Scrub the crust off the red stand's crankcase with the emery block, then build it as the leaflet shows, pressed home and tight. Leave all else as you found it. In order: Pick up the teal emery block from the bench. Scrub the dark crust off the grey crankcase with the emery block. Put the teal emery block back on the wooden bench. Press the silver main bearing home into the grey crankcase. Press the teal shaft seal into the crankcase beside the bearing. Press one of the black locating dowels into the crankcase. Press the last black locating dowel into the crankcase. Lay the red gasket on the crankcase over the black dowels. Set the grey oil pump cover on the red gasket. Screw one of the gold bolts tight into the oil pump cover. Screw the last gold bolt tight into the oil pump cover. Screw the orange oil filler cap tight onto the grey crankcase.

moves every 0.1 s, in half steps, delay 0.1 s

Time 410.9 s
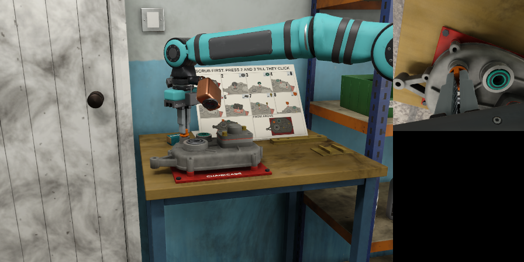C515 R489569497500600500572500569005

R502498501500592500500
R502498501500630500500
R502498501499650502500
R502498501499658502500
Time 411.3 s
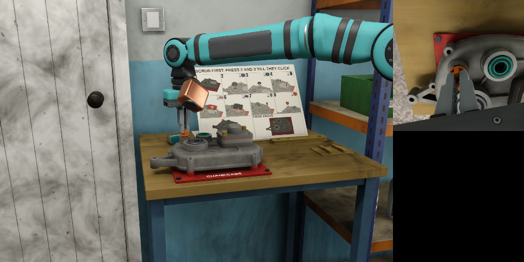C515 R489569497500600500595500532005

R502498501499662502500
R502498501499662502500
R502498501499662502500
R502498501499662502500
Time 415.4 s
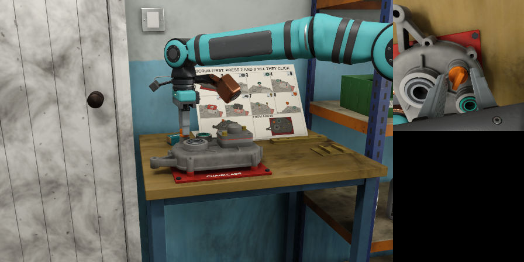C515 R489569497500600500455500589033

R503496499502338501500
R503496499502338501500
R503496499502338501500
R502498501502338501500
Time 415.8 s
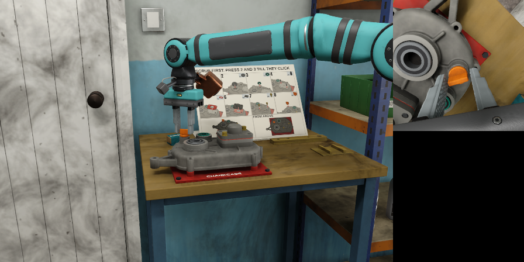C515 R489569497500600500407500536033

R504498501502338501500
R504498501501338503500
R504496499501338503500
R503496499499340502500
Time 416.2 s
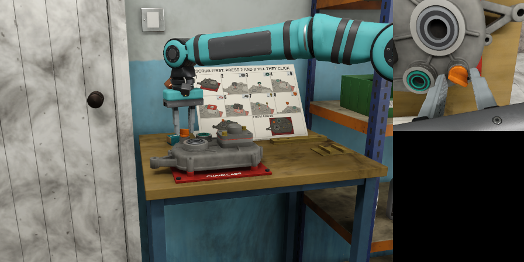C515 R489569497500600500411500455033

R503496499500340500500
R503496499500338500500
R503496499502338501500
R503496499501338503500
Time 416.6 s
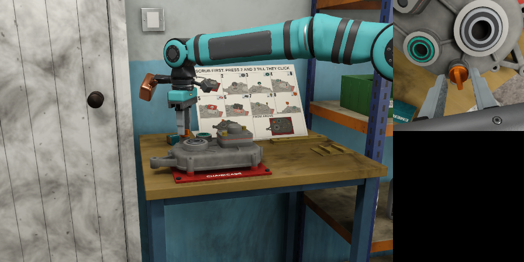C515 R489569497500600500474500404033

R503496499499338502500
R502498501500338500500
R502498501500338500500
R502498501500338500500
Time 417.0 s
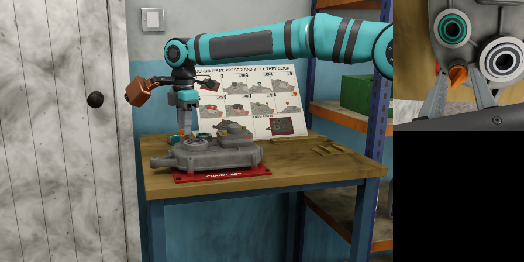C515 R489569497500600500563500422033

R504496499500338500500
R504496499500338500500
R504496499500340500500
R503496499500340500500
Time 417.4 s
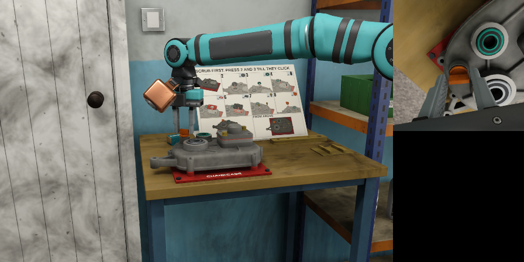C515 R489569497499600500599501484033

R502496501501346498500
R502496501503384499500
hold
R503498499500470500500
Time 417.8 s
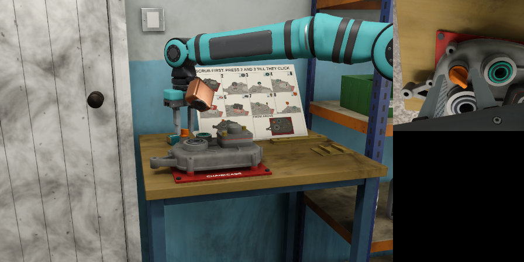C515 R489569497500600500577500564033

R503498499500490500466
R503498499
hold
hold
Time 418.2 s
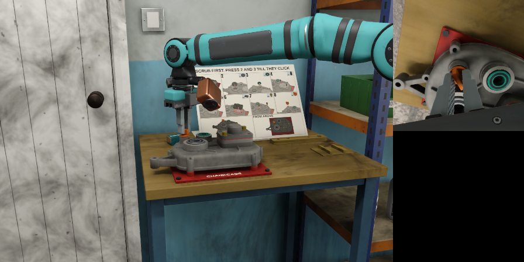C515 R489569497500600500572500570006

R503496499500508500500
R503496499500546500500
R503496499500592500500
R503496499499632502500
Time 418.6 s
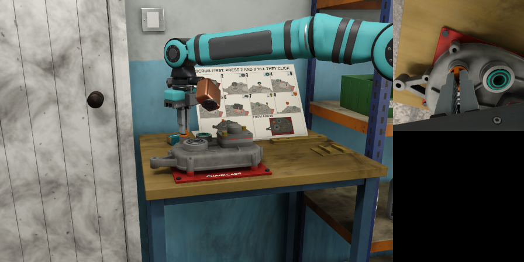C515 R489569497500600500575500566005

R503496499499652502500
R503496499497658501500
R503496499497660501500
R503496499499660502500
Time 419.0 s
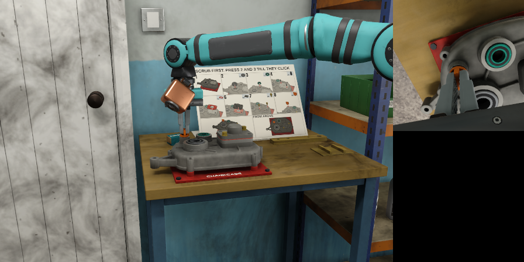C515 R489569497500600500600500491005

R503496499499662502500
R503496499499662502500
R503496499499662502500
R502496501499662502500
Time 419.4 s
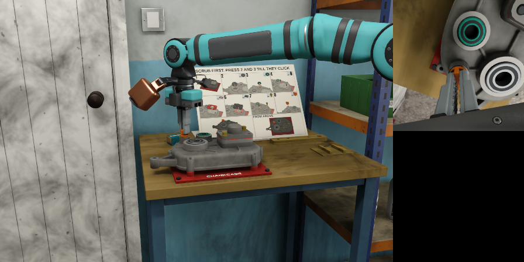C515 R489569497501600500561500420005

R502496501499662502500
R500496500499662502500
R500496500499662502500
R500496500499662502500
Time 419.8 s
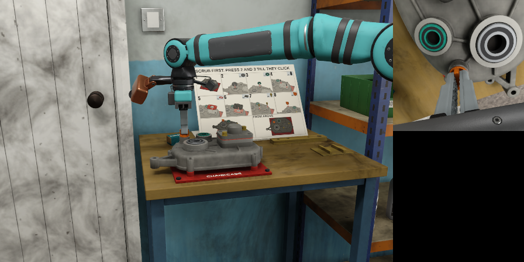C515 R490569497500600500492500400005

R500496500499662502500
R502496501500662500500
R502496501500662500500
R502496501500662500500
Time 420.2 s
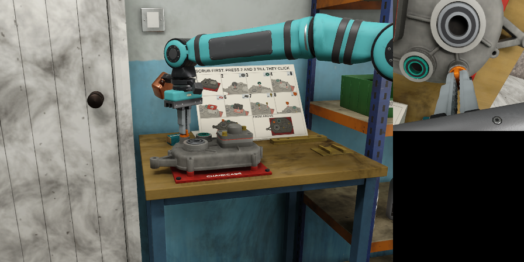C515 R489569497500600500420500439005

R502496501500662500500
R502496501500662500500
R502496501500662500500
R502496501500662500500
